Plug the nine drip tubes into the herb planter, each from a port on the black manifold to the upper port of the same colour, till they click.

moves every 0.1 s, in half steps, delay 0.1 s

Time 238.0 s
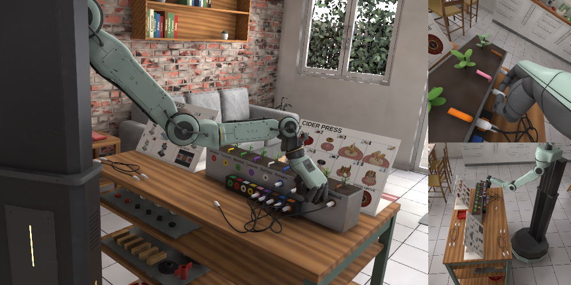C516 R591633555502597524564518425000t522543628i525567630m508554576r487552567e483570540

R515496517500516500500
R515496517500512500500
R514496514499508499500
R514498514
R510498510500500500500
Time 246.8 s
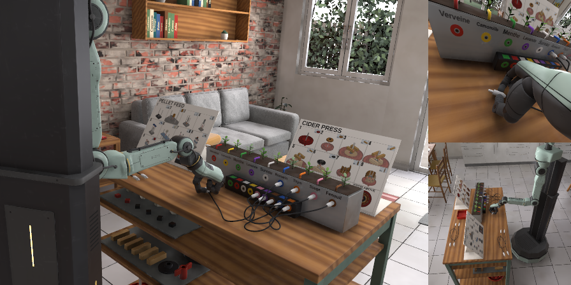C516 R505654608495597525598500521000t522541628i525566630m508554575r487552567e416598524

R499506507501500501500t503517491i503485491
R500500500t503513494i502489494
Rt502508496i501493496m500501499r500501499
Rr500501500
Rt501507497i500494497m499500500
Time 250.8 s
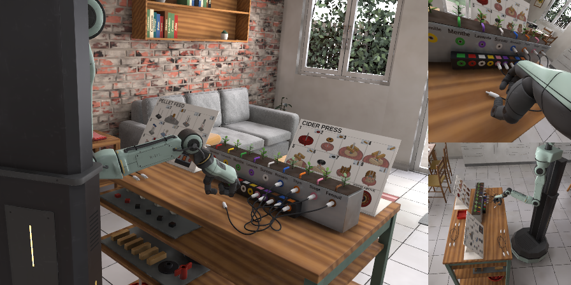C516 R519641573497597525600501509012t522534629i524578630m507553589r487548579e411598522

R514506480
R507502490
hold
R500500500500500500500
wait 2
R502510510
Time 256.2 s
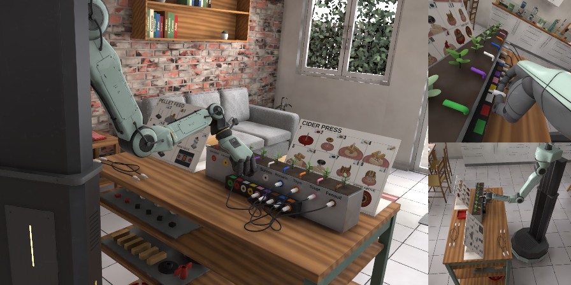C516 R540632603517598513563500422000t522541628i527566630m508554576r487552568e447587556

Rt503510495i500491495m500500499r500501499
Rt502508496i500493496
hold
Rr500499500
hold
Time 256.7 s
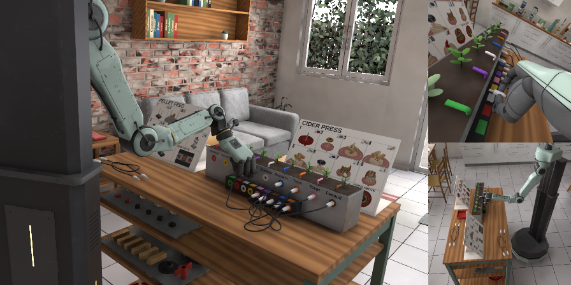C516 R540632603517598513563500422000t523541628i525567631m508554575r487552567e448587556

hold
R507500504501498499500
R511500508503496497500
R511500508
R509500505
R504500504
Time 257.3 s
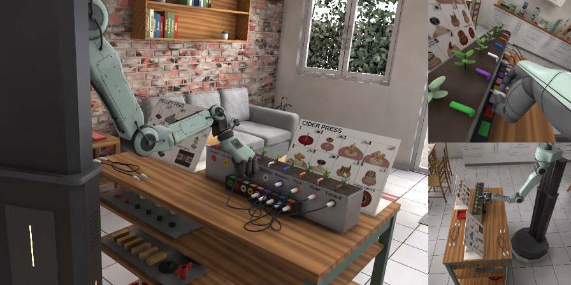C516 R542633605517597515564500424000t523541628i525567631m508554575r486552567e449586556

Rm500500501r500500501
Rt502511495i502490494
Rt503513494i503488493
R503500503t503515492i503485491
R509500508500508500500t503517492i502483490
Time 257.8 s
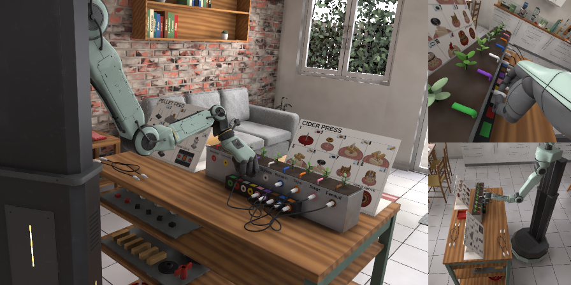C516 R542633605517597515564500424000t523542628i527567631m508554576r486552568e449586557

R513498515500514500500t503518491i501482489
R513496518500516500500i502483489
R513496518500514500500
R515496517
R514498514
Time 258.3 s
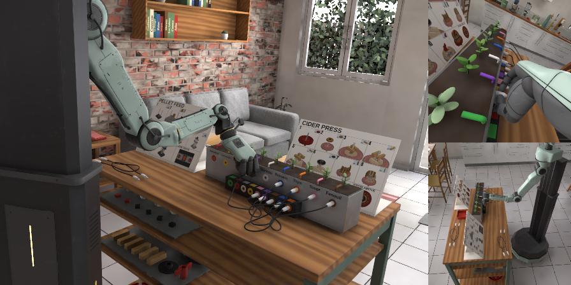C516 R544632607519597513555500417000t520542628i525567630m508554576r486552568e453583562

hold
R507498507
R501498501501492499500
R497498494500486500500
R497498494500490500500
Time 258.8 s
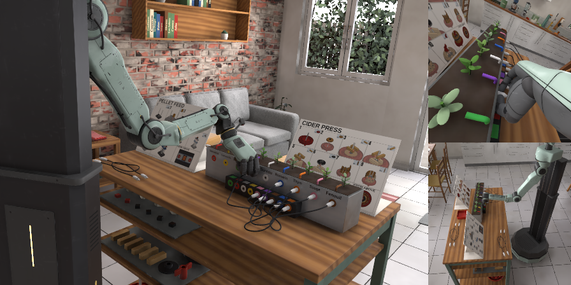C516 R544633607519597514558500419000t521542628i525566630m508554576r486552568e451584560

Rt505518490i503484490
R498500496
hold
hold
Rt502512494i500490494
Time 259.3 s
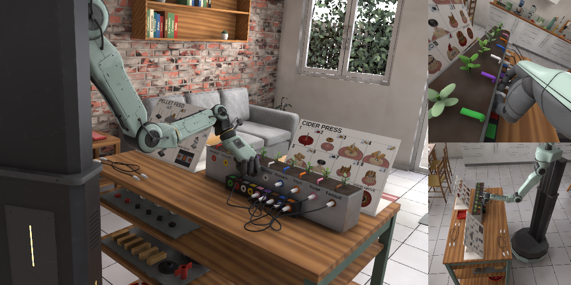C516 R544633606518597514561500421000t523541628i526566630m508554576r486552568e451585559

Rt500502499i500498499
Rt500499500i501500500
Ri501501500
Rt501500500
R497500500t500500499i500501500
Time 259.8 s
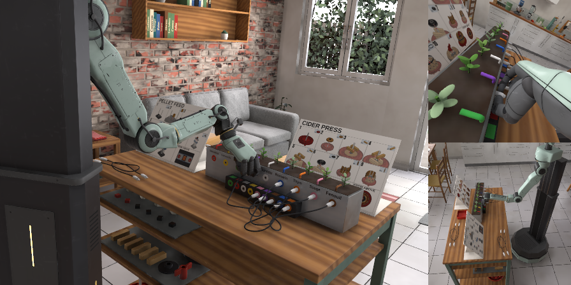C516 R544632606518597514561500420003t523539629i526568630m508554576r486552568e451585559

R499500501t500497500i500504500
Rt500492500i499511500m500499506r500498505
Rt499493501i498511500m500499507r500497508
Rt499497500i498506500m500500507r500497508
Rt499502500m500500507r500499506
Ri499499500m500499506r500500504
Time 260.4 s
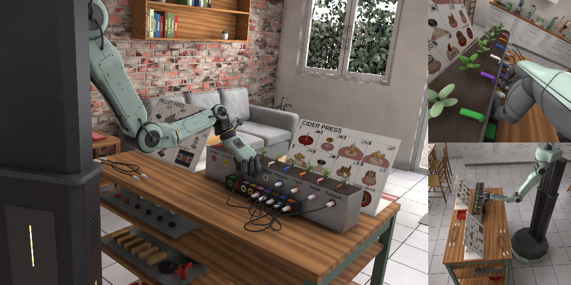C516 R544633606518597514561500420015t522532629i524579631m508553583r487548576e451585559

R499492499m500499505
R494476494
R480466495500494500500r500500501
R456466497499484501500
R432474504499474501500
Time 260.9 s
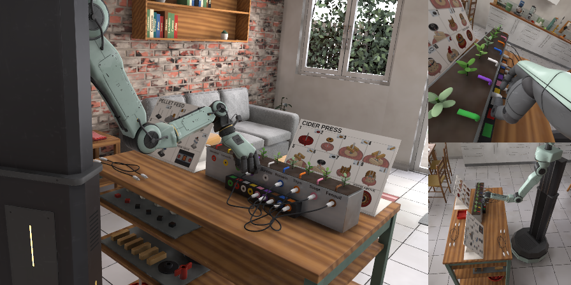C516 R540627605518597515563500423012t522534629i523578631m508552589r487548579e447587556

R413490513499464501500
R401506519497456503500
R400512521497454500500
R399514522499456501500
R399518522497456503500
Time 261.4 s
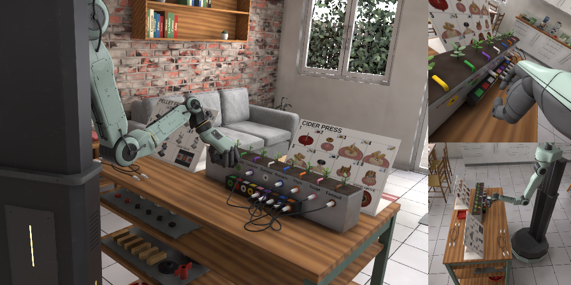C516 R515626610511598518587499451012t522534629i523578631m508552589r487548580e429595542

R400518523499454501500
R399520525499454501500
R399522525499454501500
R399522525499454501500
R400522523499456501500
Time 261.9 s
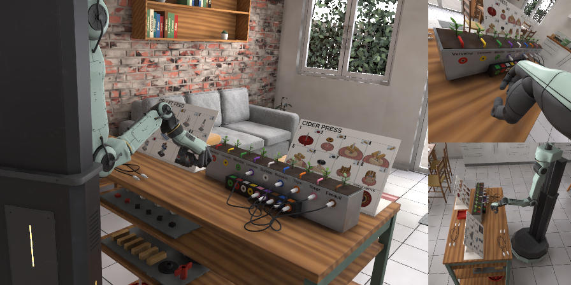C516 R487631616503598518600498492012t522534629i523578631m508552589r487548580e417598527

R400522523497456503500
R397522523497454503500
R399522522499454501500
R400520523500456503500
R403518523500458503500
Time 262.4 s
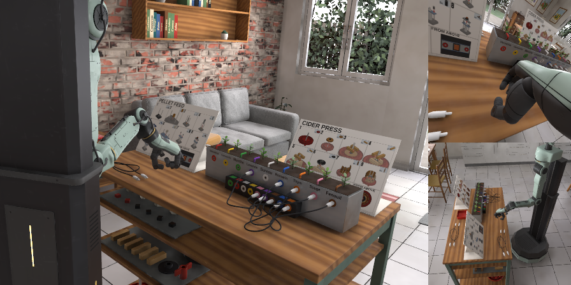C516 R459637622496599515594498534012t522534629i523578631m508552589r487548580e414598516

R410518522499460501500
R424516519499466501500
R442514514497474503500
R462510511499482501500
R478506506500490503500
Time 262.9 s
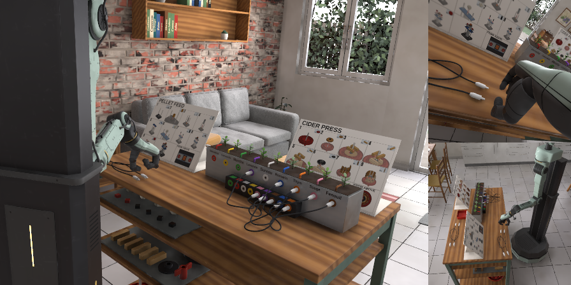C516 R438641626492599511579499561012t522534629i523578631m508552589r487548580e415597513

R490502502
hold
hold
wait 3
R501500501
hold
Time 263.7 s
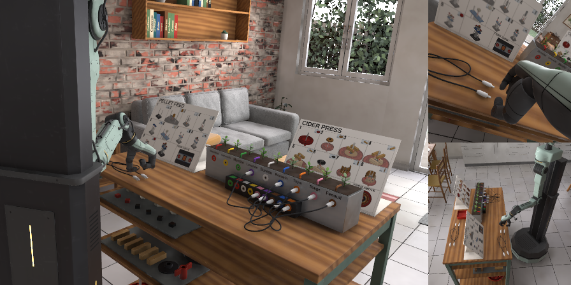C516 R436641627491599511577500563012t522534629i523578631m508552589r487548580e415597513

hold
hold
R492510509503498497500
R485520519504498496500
R481528526504498493500
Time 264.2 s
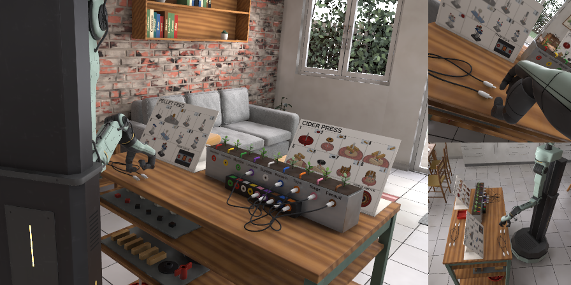C516 R434643629493599512577498564012t522534629i523578631m508552589r487548580e415597514

R477534530504498493500
R479534522504498496500
R487532510504498498500
R492526500
R493520493
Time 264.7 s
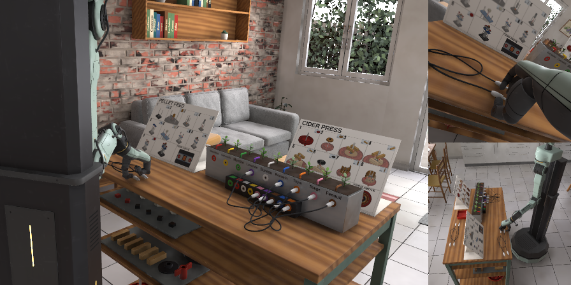C516 R430652634496599515576493565012t522534629i523578631m508552589r487548580e416598516

R490516490
R487512490
R493512493
hold
hold
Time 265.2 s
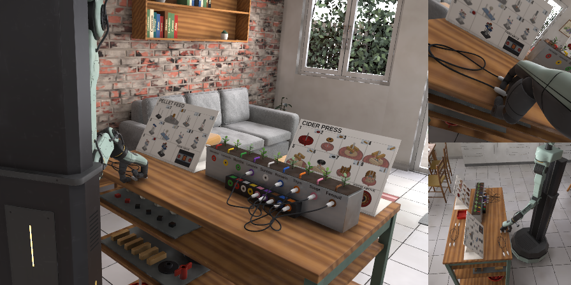C516 R428654632496599515576493565011t522535628i523578631m508552589r487548580e416597514

hold
Rt500501501i500497500
Rt500503501i500495500
Ri501495500
Rt500503501i501495500
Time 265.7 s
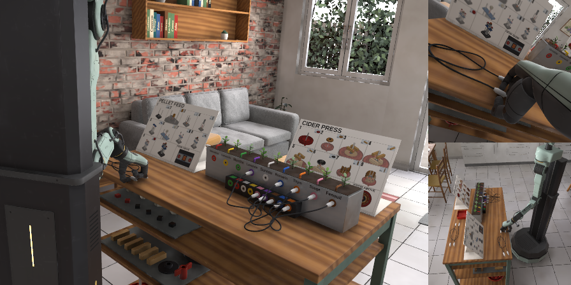C516 R428654632496599515576493565007t522537628i524574631m508552589r487548580e416597514

Ri501495500
Rt500502501i500495500
Rt500502501i500495500
Rt500503501i500499500
Rt500504498i501495497m500500499r500500499
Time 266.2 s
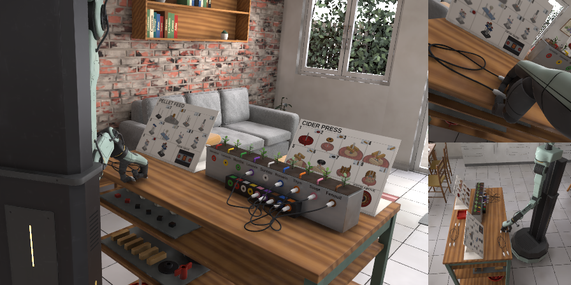C516 R428654632496599515576493565002t522539629i524568631m508552589r487548580e416597514

Rt501511494i502489493m500500496r500500497
Rt502517491i504483489r500500496
Rm500500496r500500496
Rt503517492i504483490m500500496r500500497
Rm500500496r500500497
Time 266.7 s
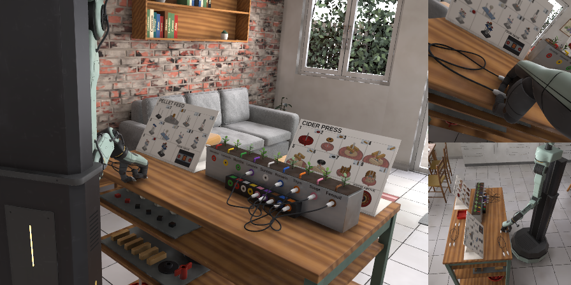C516 R428655632496599515576493565000t522541627i525566629m508552584r487549575e416597514

Rm500500496r500501497
Rm500500496r500501497
Rm500500496r500501497
R501500499500496500500
R504492496500486500500m500501498r500501497
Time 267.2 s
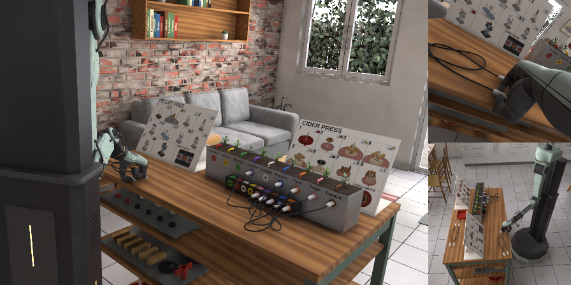C516 R428655632496599515575493566000t522541627i525566630m508552578r487550570e416597514

R510484496499474501500
R514480497499466501500
R517480497499462501500m500501499r500501499
R520484500499462501500
R523488502500462500500
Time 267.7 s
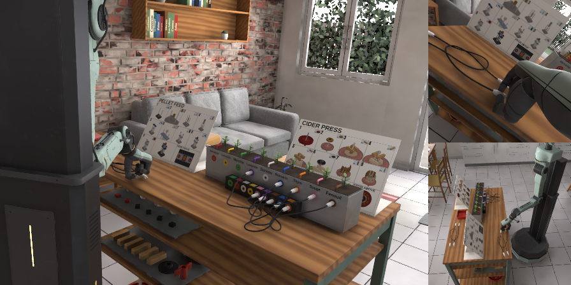C516 R432650631490599511551495586000t522541627i525566630m508554576r486551567e414597511

R523488505500462500500
R524490507497462500500
R528492508497460500500
R531496511499458501500
R536498515499454501500
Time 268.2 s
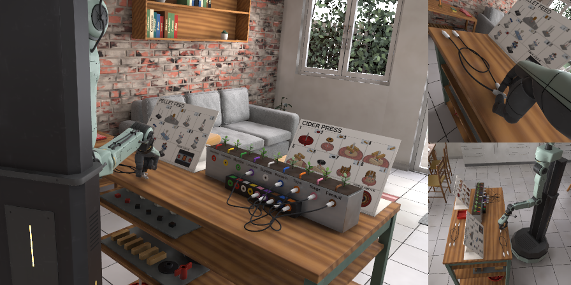C516 R439648633487599506515496599000t522541627i525566630m508554576r486551567e414598519

R540500519497450500500
R544502523497448500500
R547506526497446500500
R547510529499446499500
R549514530499450499500
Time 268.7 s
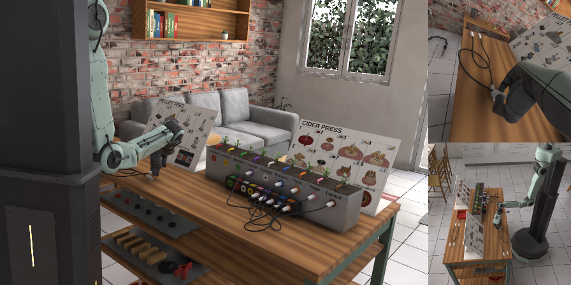C516 R451649639486599497465498594000t522541627i525566630m508554576r486551567e427595542

R547518532496456499500
R543518530496464499500
R536518526499482499500
R524514518
R510508507
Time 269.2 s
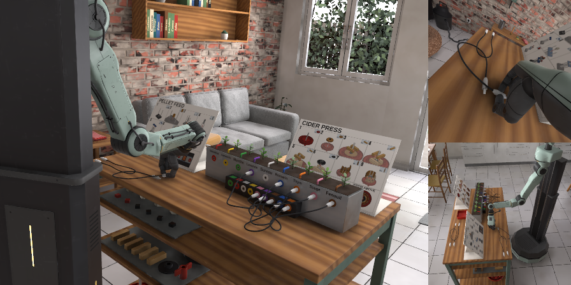C516 R462654646488599492442500581000t522541627i525566630m508554576r486551567e441588559

hold
hold
hold
hold
R500500500
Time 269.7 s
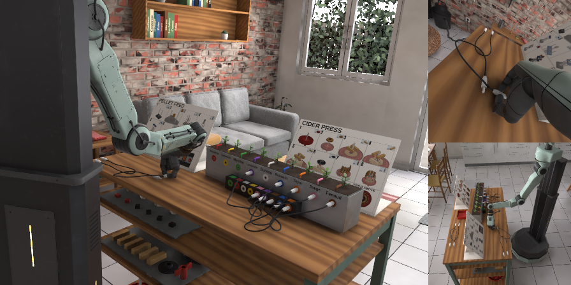C516 R462654646488599492442500582000t522541627i525566630m508554576r486551567e441588559

hold
Rt502509496i502491495
Rt501500500i500499500
Rt500499500i500501500
hold
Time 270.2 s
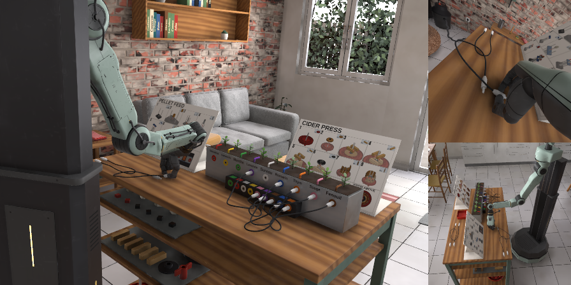C516 R462654646489599492442500582002t522540628i525567630m508554576r486551567e441588559

Rt500500499
Rt500499500i500501500
Rt500495500i499505500m500500501r500500501
Rt500491501i498511500m500499506r500498506
Rt500493501i499510500m500498509r500497508
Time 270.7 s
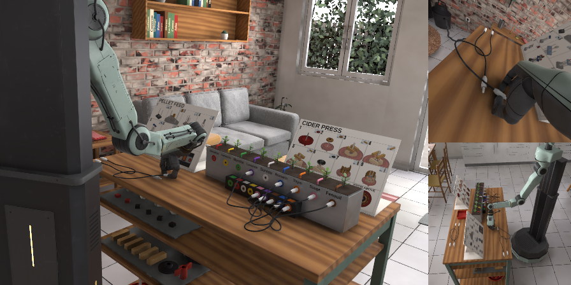C516 R462654646489599492442500582011t522534627i524574630m508554578r487551569e441588559

Rt500498501i499505500m500498509r500497508
Rt500502500m500500507r500499506
Rt500503500i500499500r500500504
R500490500m500501503
R500472500
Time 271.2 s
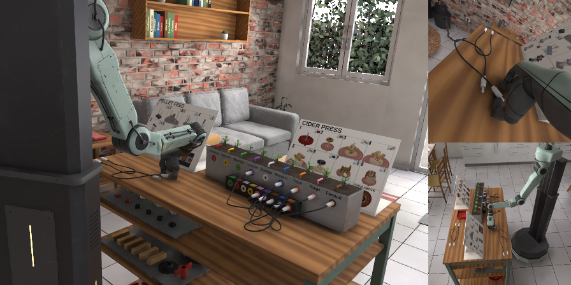C516 R462653646489599492442500582013t522534628i523578630m508553589r487548579e441588559

R499460499500508500500
R497460497499524501500
R496470496497538503500
R496480496496548504500
R494490494496552504500r500500501
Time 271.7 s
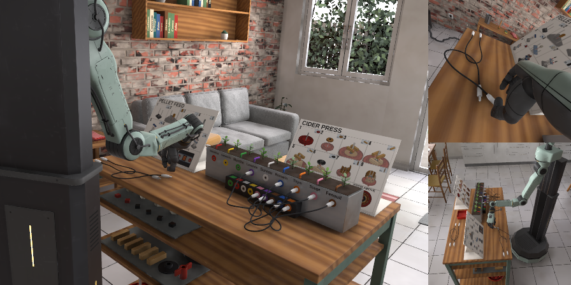C516 R461644646485599494466501594013t522534628i523578630m508553590r487548579e436592552

R496496493497552503500
R496498493499552504500
R494498494499552504500
R494500494500552503500
R494502494502552504500
